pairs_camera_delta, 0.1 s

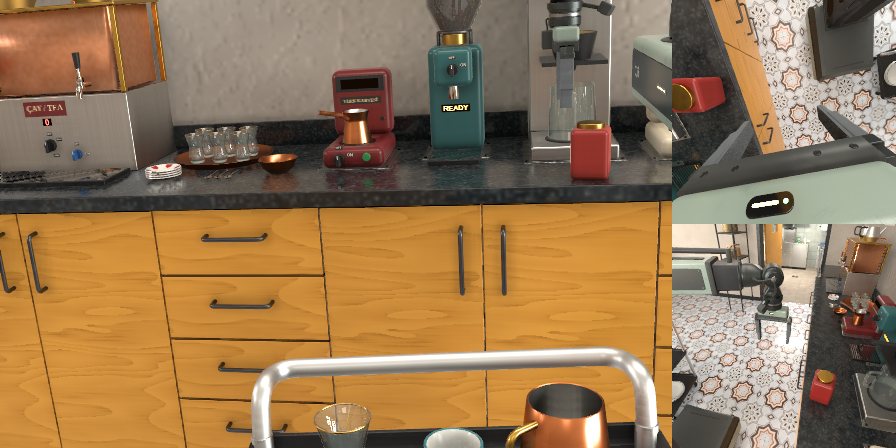R 468 -259 1623, 8 96 28, -21 29 -94, 110. Camera 1345, -8 -96 -28

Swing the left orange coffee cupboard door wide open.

noop
